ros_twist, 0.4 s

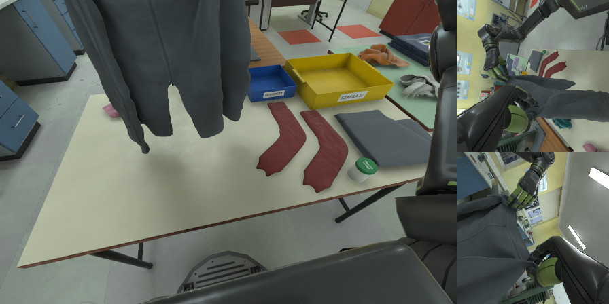R 546 -110 517, 67 7 -74, 44 77 47, 3, tips 15 42 122, 21 59 125, 4 60 124, -13 56 122, -27 57 109. L 552 137 509, 47 -7 -88, 32 94 10, 0, tips 12 -49 120, 25 -57 125, 4 -60 126, -13 -52 122, -27 -54 109. Base. Head -12 52. Camera 104 -19 515, 60 -12 -79, -21 -98 0

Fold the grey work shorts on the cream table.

right_twist: {linear: {x: -0.009, y: 0.005, z: 0.004}, angular: {x: 0.00, y: -0.01, z: 0.00}}
right_gripper: {position: 0.000}
right_thumb: {thumb_x: 0.000, thumb_y: 0.000, thumb_z: 0.000}
right_index: {index_x: 0.000, index_y: 0.000, index_z: 0.000}
right_middle: {middle_x: 0.000, middle_y: 0.000, middle_z: 0.000}
right_ring: {ring_x: 0.000, ring_y: 0.000, ring_z: 0.000}
right_little: {little_x: 0.000, little_y: 0.000, little_z: 0.000}
left_twist: {linear: {x: -0.009, y: 0.004, z: 0.003}, angular: {x: 0.00, y: -0.01, z: 0.00}}
left_gripper: {position: 0.000}
left_thumb: {thumb_x: 0.000, thumb_y: 0.000, thumb_z: 0.000}
left_index: {index_x: 0.000, index_y: 0.000, index_z: 0.000}
left_middle: {middle_x: 0.000, middle_y: 0.000, middle_z: 0.000}
left_ring: {ring_x: 0.000, ring_y: 0.000, ring_z: 0.000}
left_little: {little_x: 0.000, little_y: 0.000, little_z: 0.000}
cmd_vel: {linear: {x: -0.186, y: 0.083}, angular: {z: 0.007}}
head: {pan: 0.00, tilt: 0.00}
